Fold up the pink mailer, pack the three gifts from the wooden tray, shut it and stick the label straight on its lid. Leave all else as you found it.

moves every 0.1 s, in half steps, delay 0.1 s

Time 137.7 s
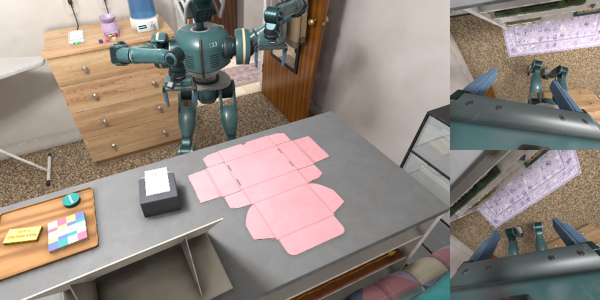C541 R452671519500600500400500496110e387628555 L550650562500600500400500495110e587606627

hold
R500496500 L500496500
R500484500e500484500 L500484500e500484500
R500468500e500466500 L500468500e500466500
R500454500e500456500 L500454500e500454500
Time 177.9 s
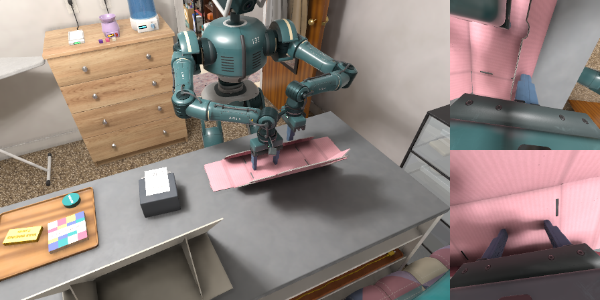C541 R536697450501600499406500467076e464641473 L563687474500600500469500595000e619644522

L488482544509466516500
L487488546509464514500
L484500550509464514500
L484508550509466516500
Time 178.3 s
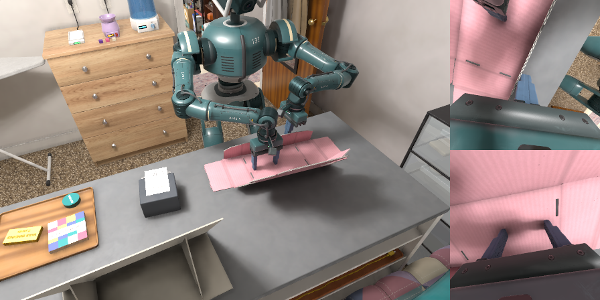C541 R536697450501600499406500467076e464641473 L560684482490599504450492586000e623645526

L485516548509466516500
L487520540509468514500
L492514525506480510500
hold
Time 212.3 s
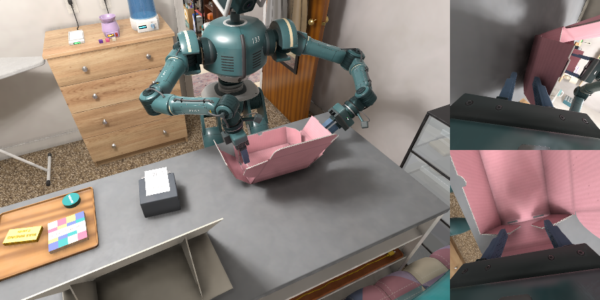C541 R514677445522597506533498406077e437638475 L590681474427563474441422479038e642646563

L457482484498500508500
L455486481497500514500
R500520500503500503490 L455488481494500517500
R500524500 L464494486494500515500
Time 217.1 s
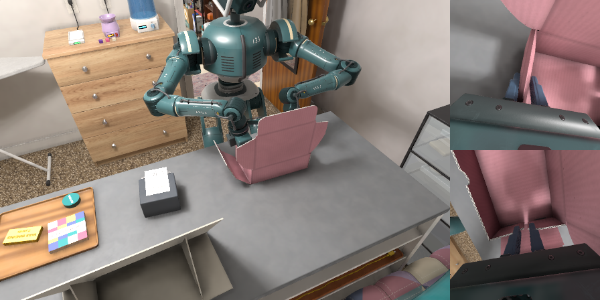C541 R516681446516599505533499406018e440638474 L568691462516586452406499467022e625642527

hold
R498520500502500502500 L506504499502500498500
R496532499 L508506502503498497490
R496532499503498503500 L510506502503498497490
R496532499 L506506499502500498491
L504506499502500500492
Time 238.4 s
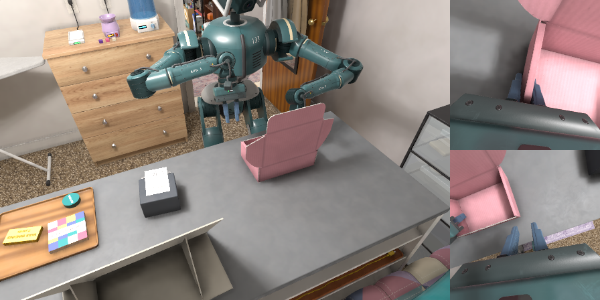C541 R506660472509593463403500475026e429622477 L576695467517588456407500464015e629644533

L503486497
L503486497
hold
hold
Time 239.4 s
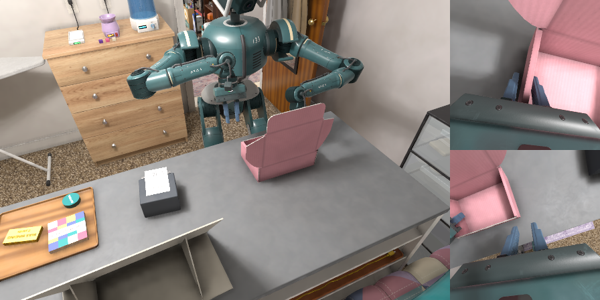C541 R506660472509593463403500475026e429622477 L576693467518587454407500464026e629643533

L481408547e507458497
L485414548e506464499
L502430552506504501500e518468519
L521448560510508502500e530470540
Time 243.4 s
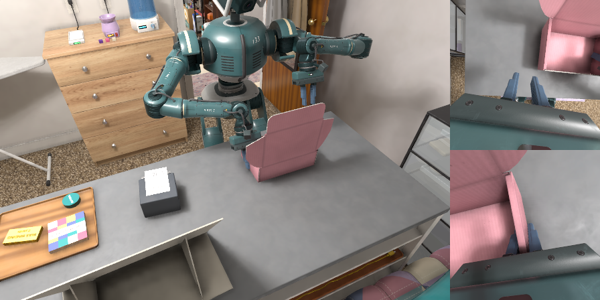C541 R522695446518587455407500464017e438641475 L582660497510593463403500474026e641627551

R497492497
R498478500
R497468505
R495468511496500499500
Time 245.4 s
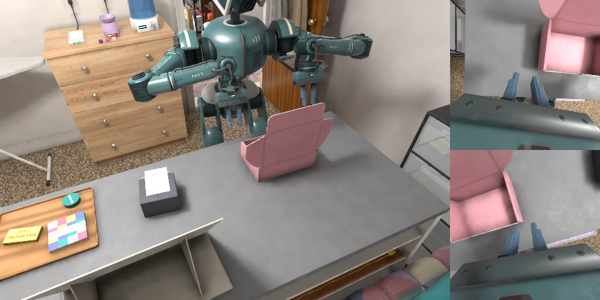C541 R507661470511592462404501473025e429624477 L582660497509593464403500474026e641627551

hold
hold
hold
B499497504
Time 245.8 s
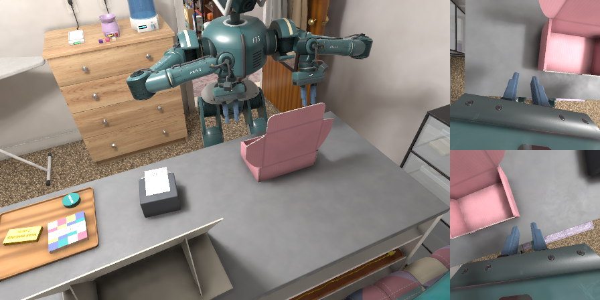C541 R506660472509593464403500475025e428623477 L582660497510593464403500474026e641627551

B498493511
B498488520
B497483527
R500500500 B496478535
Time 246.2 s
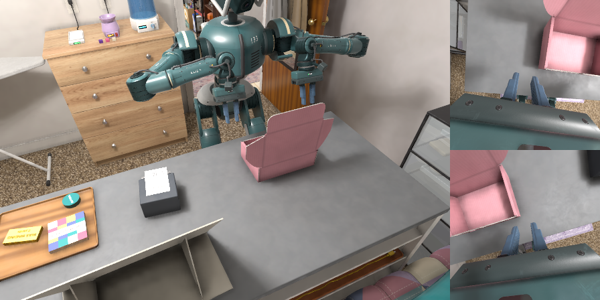C541 R506660471510593464404500471025e429623475 L582660500511593464404500471026e639627555

B495474541
B494470547
B494467552
B494465557
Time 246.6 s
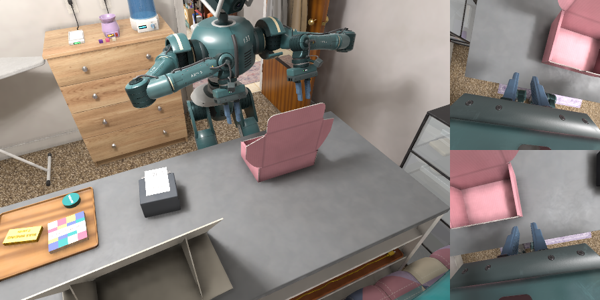C541 R508660471515593466409500459025e430623465 L579660508515593466409500459026e630627569

B494464559
B493462561
B493461562
B493462561
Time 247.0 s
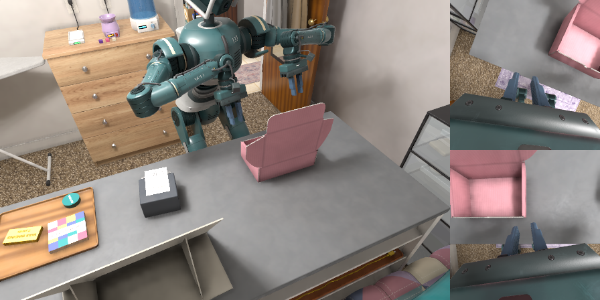C541 R510660470521593469417500444025e435623451 L574660520521593469418500443026e614627589

B494463560
B494465557
B494467553
B494470549
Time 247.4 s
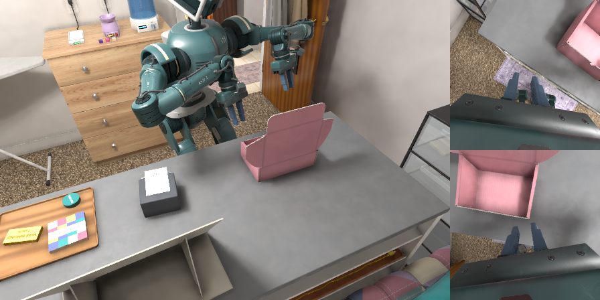C541 R513660470526593473428500430025e442623438 L567660530526593473429500430026e594627605

B495473543
B496477537
B496482529
B497487522
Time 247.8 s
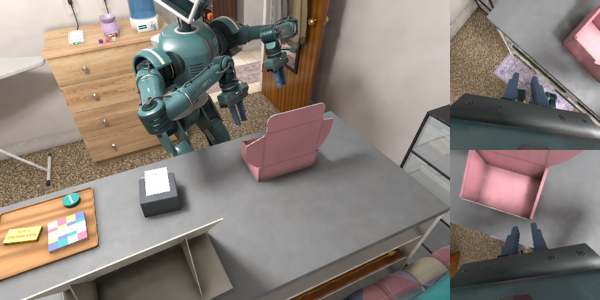C541 R515660470529593477437500422025e449623429 L561660536529593476438500422026e578627615

B498492514
hold
hold
hold
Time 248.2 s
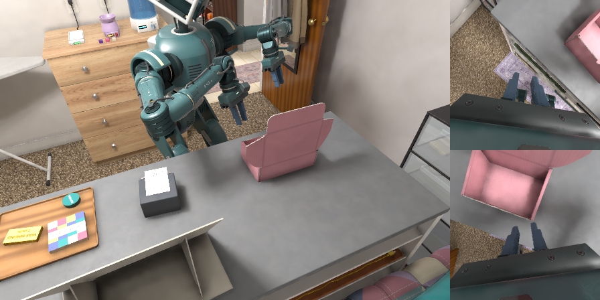C541 R515660470530593478440500420025e451623427 L559660538530593478440500420026e572627618

hold
hold
R466512488500504500529
R432522474502506502540
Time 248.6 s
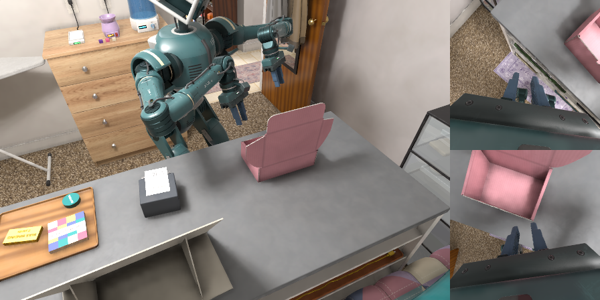C541 R515660470530593478440500420025e451623427 L560660538530593478440500420026e572627617

R420526463502508502540
R429526459502508502540
R444524450501508504540
R453520438501508504540
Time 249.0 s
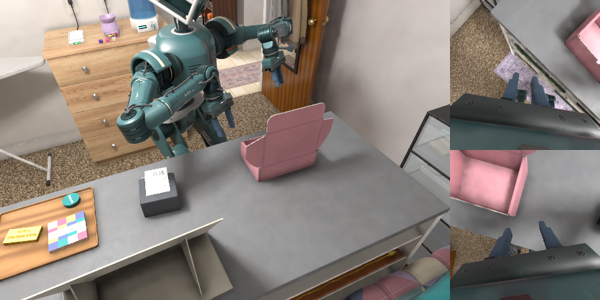C541 R499666462527594477435500424061e434626424 L560660538530593477440500420026e572627617

R449516429502508502540
R439512426502508502536
R429506426502508502500
R420504428501510504500
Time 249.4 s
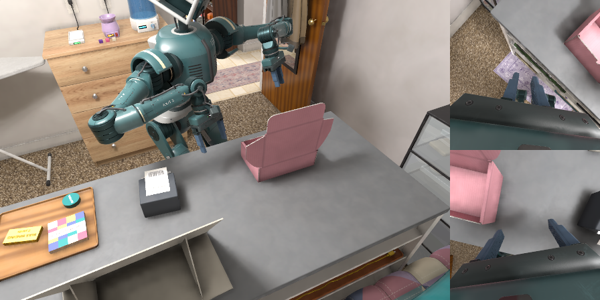C541 R488669447524594477431499427097e412628426 L560660538530593477440500420026e572627617

R410502434501510504500
R405502441502508502500
R403502451500508502500
R401502459501510504500e406492577
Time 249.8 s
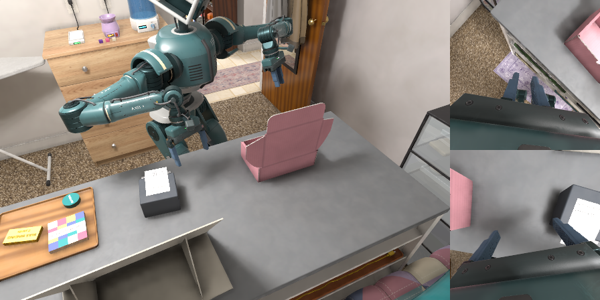C541 R469669434521595476427499432110e386626437 L560660538530593477440500420026e572627617

R405502468501510504500
R407502477502508502500
R409502483501508504500
R416502483501510504500
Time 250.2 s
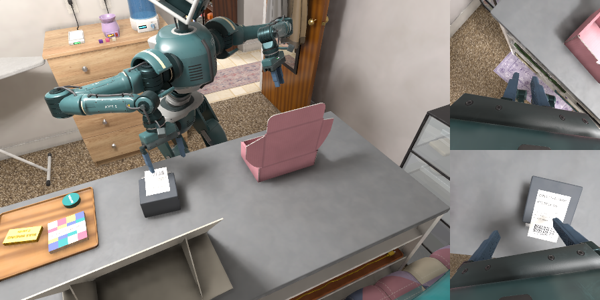C541 R448670427517596476423498437110e368624454 L560660538530593477440500420026e572627617

R419504469501510504500e462500565
R422504455502508502500e473502553
R424502448502508502500e483502539
R422502445501510504500e484498533
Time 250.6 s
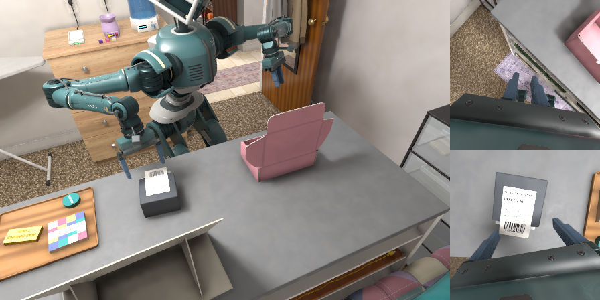C541 R432670420514596476419497441110e359623469 L560660538530593477440500420026e572627617

R422502445501510504500e491500522
R424502448502510502500
R424502448502508502500
R422502447501508504500
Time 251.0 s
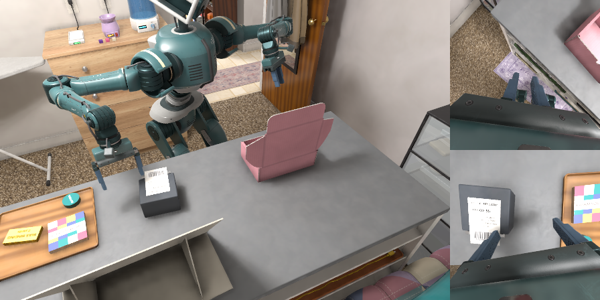C541 R415671408511597476415496447110e357623474 L560660538530593478440500420026e572627618

R424502448499510504500
R424504446499510504500e501506496
R424504446501508504500
R424506448502508502500
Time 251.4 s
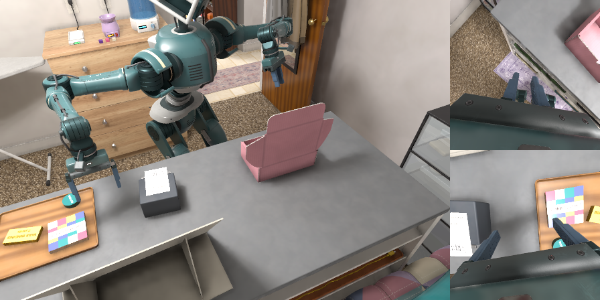C541 R399672397507597476412495452110e357623475 L560660538530593477440500420026e572627618

R423514450502506502500
R425522450500506502500
R427530452
R434532458500504502500
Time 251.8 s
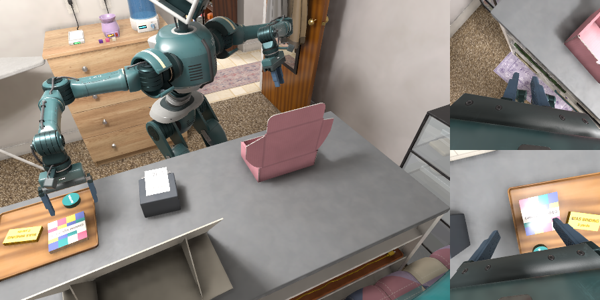C541 R383675386505597477410494456110e358623471 L560660538530593477440500420026e572627618

R459520472
R486508489
hold
hold
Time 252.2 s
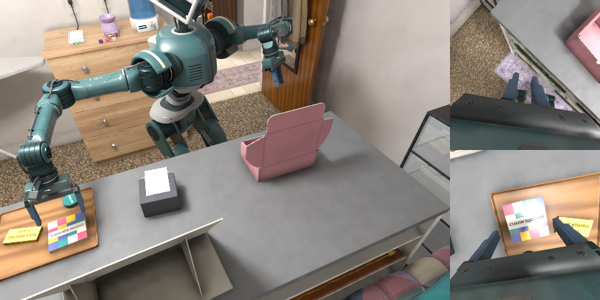C541 R376679381504597477410494458110e360624468 L560660538530593478440500420026e572627617

R498520498e500508498
R497542495e501516496
R497552493
R497548493498498502500
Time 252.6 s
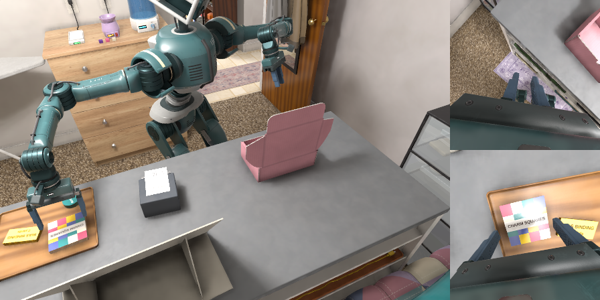C541 R375684381504597477410493458110e360625467 L560660538530593477440500420026e572627617

R498536498
R500526500500500500500
R502520500
R500518500
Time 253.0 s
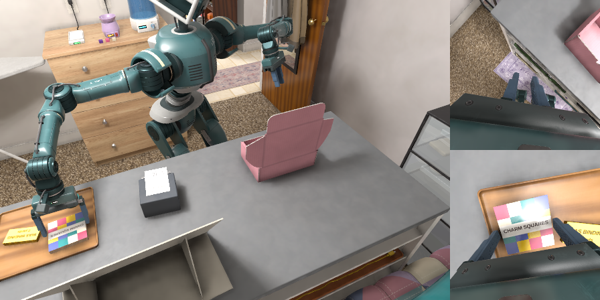C541 R375692380503597477410493457110e360627466 L560660538530593478440500420026e572627617

R500512500
hold
hold
R500498500500500502500
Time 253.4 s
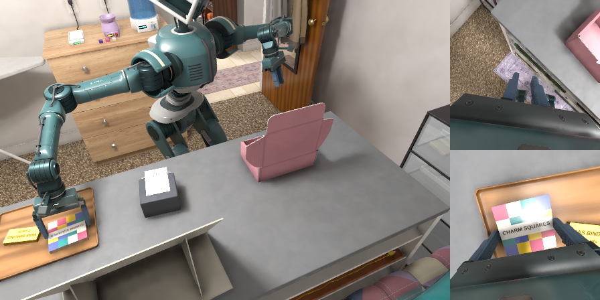C541 R375694380503597476410492457110e360627466 L560660538530593477440500420026e572627617

R498494500499500504500
R493494496
R487498495
R489502493500500498500
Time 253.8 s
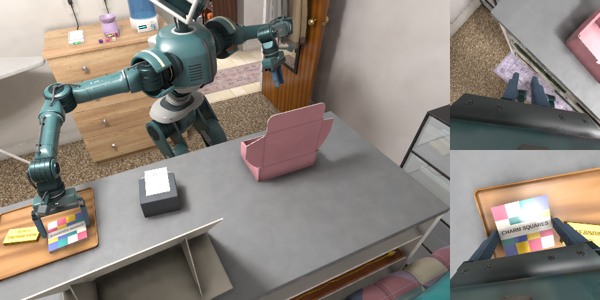C541 R374693380501597476410491457110e360626466 L560660538530593478440500420026e572627617

R491504496501500496500
R495504497501500494500
R495504497501500494500
R497504497503500495500
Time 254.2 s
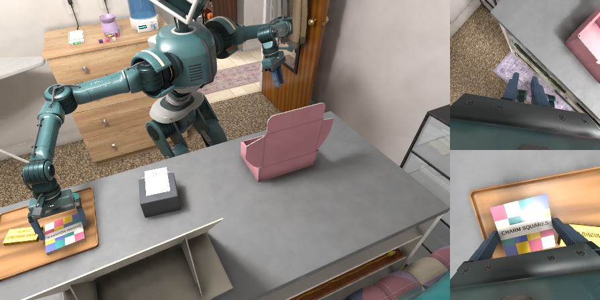C541 R372693379504597477410494457110e361627465 L560660538530593477440500420026e572627617

R494506499503500495500
R494512499503500495500
R496514499504500493500
R496516499
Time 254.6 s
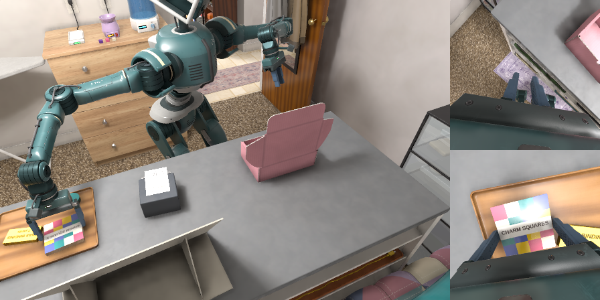C541 R372694379507597478410497457110e361628464 L560660538530593477440500420026e572627617

hold
hold
hold
hold
R500500500500500500490
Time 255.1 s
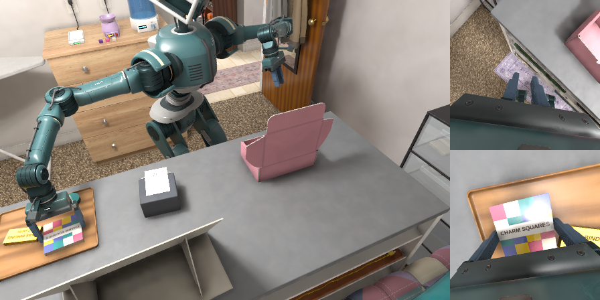C541 R371695378509597479410500457110e362629464 L560660538530593478440500420026e572627617

R500500500500500500490
R500500500500500500490
R500500500500500500490
R500494500500500500490
R500468500
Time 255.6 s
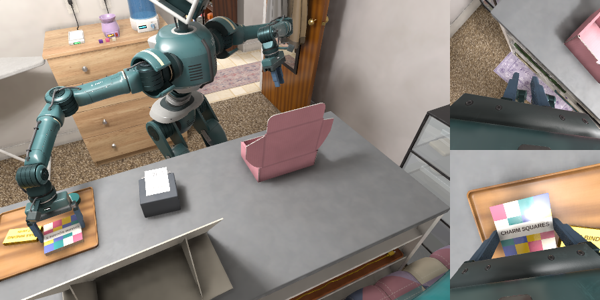C541 R371695378510597479410500457107e362629464 L560660538530593478440500420026e572627617

R500440500
R503426503
R513428507
R535444518
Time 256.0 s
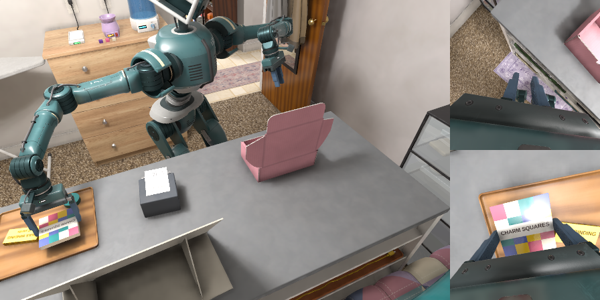C541 R371685379509597479410500457107e361626465 L560660538530593478440500420026e572627617

R556456531e489496520
R575466542
R586472546500502500500
R591478550
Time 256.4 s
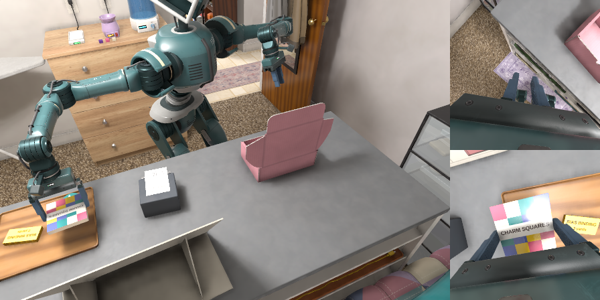C541 R382674385509597479410499457107e359624469 L560660538530593478440500420026e572626618

R591480550
R591484552
R593488552500502498500e503500495
R595492553e505506489
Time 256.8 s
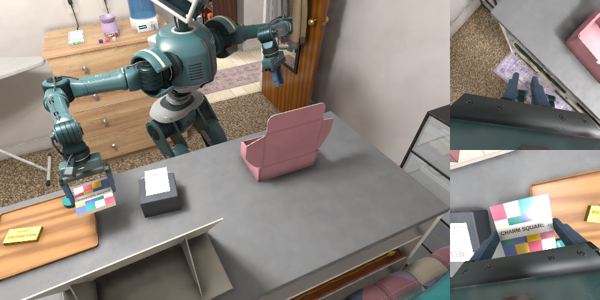C541 R401670395508597479409499458107e358622471 L560660538530593478440500420026e572626618

R595498553
R595498551502502498500
R595500553
R593500552
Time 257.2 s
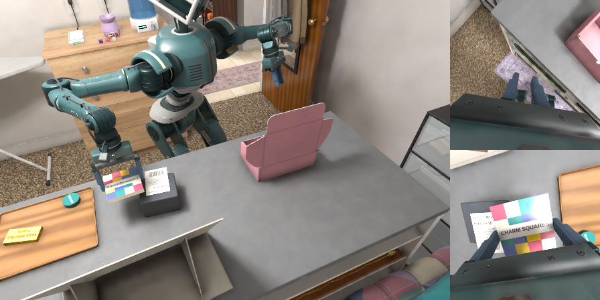C541 R421669407508597479408499460107e360622467 L560660538530593478440500420026e572627617

R591502552500502500500
R593500552e537512439
R593500552500502498500
R593500550
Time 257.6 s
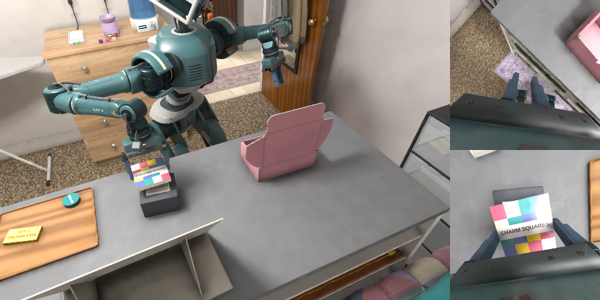C541 R441669418508597479408499461107e367623456 L560660538530593478440500420026e572627617

R593500552
R593500552500502500500
R593500550
R595500553
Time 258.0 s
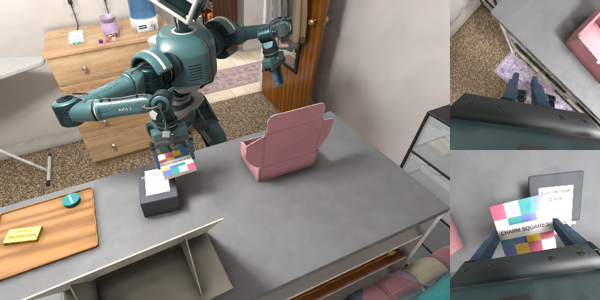C541 R460669429508597479407499462107e381625440 L560660538530593478440500420026e572627617

R593500552500502498500
R593500550
R594500546500502500500e624506459
R597500543500502500500e624504471
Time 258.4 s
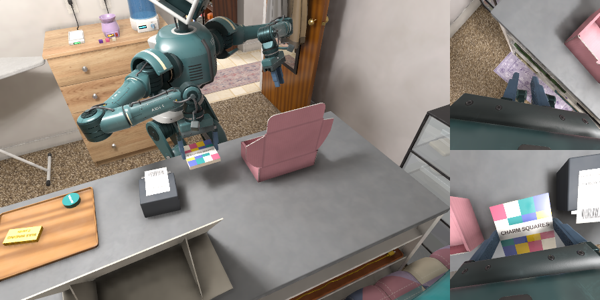C541 R480669440508597479407500464107e406629427 L560660538530593478440500420026e572627617

R598500539
R598502537
R599504533
R602504530
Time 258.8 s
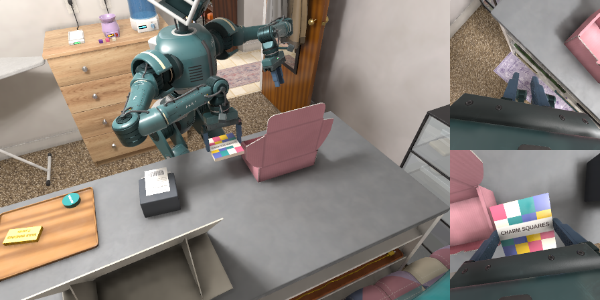C541 R501669449507597479407499465107e433630424 L560660538530593478440500420026e572627617

R602502528
R603502526
R603502526
R603504526
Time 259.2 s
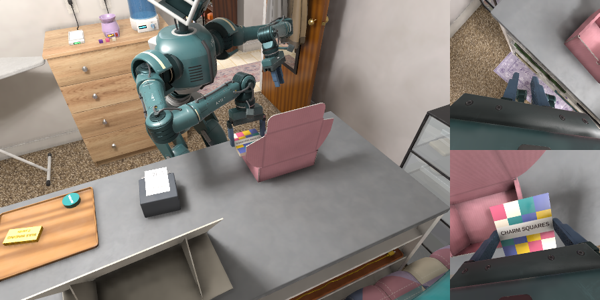C541 R522670455507598479406499465107e456630428 L560660538530593478440500420026e572627617

R595502524
R560500514
R524500503
Re500494500
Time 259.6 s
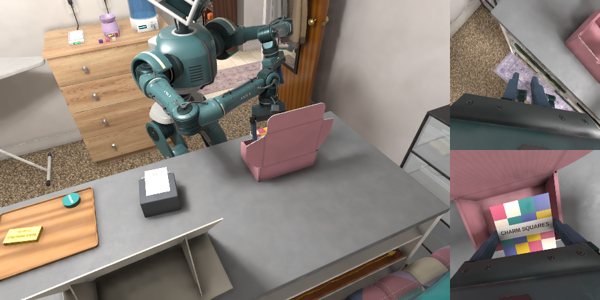C541 R541670460507598479406499465107e472630436 L560660538530593478440500420026e572627617

hold
hold
R502526490
R504550481
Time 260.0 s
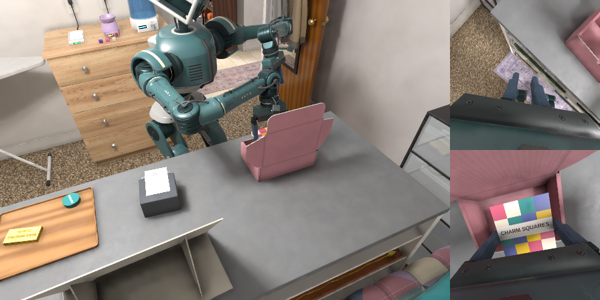C541 R541671460508597479407500464107e472629436 L560660538530593478440500420026e572627617

R505564477
R507564479
R506566485
R502564490
